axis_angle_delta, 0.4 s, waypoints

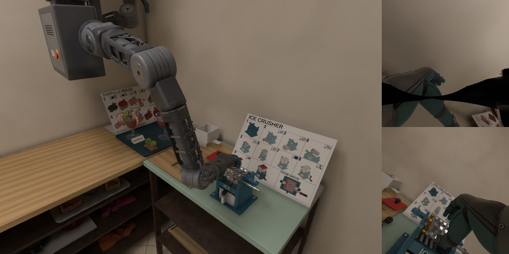R 309 -650 1026, 62 5 -79, 78 10 62, 48, tips 15 15 124, 21 78 125, 4 78 125, -12 79 121. L 532 393 1635, 0 0 -100, -100 0 0, 96, tips 15 12 123, 21 -106 124, 4 -106 125, -13 -107 122. Base. Camera -262 -1113 1551, 57 70 -42, 77 -63 0

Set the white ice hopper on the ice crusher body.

right position: 2.3 3.5 1.5; rotation: -0.43 0.44 0.79 8.3; gripper: 9.6; thumb: 0.0 -2.7 -0.1; index: 0.0 2.5 0.0; middle: 0.0 2.8 0.0; ring: 0.0 2.5 0.0
base: 0.0 0.0 0.0
